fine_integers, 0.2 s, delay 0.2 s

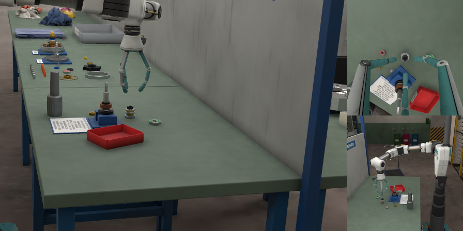R 572 64 116, 1 0 -100, 20 -98 0, 56, tips 0 -34 200, 30 17 200, -30 17 200. Base. Camera -57 -1966 610, 36 89 -27, 93 -36 5
57193,6355,11632,31260,3108,145,5556,0,-3390,19961,2972,1732,19973,-2951,1737,19960,0,0,0

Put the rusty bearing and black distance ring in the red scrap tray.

51255,2627,18941,31245,3100,69,5560,0,-3337,19968,2986,1730,19967,-2965,1733,19955,1,-2,2
